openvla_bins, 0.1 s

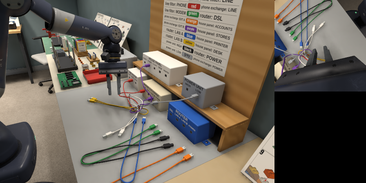R -93 2 766, 5 99 10, -99 6 -11, 25. Base. Camera 486, 1 -88 -48

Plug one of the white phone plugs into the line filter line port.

127 136 119 129 149 139 57 128 128 128
